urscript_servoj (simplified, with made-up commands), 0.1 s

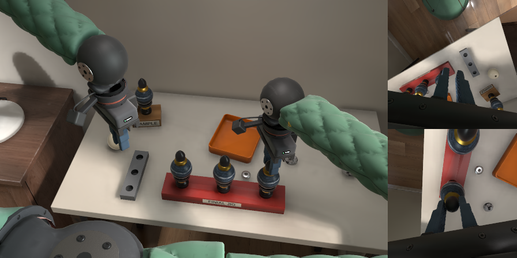R joints 82 79 -91 128 -97 84 110, 568 -415 150, 0 0 -100, 86 50 0, 25. L joints 110 17 -100 131 102 -75 -104, 439 -105 282, 0 0 -100, 58 81 0, 14. Torso joints 709. Base. Camera -78 -430 913, 67 21 -71, 28 -96 -2
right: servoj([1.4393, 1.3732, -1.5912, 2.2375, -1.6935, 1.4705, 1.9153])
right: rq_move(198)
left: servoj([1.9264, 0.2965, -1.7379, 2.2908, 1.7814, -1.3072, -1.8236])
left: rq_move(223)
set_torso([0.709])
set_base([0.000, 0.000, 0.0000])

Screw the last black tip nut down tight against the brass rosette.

right: servoj([1.4231, 1.3720, -1.5724, 2.2346, -1.6918, 1.4746, 2.2183])
right: rq_move(222)
set_base([0.000, 0.000, 0.0001])
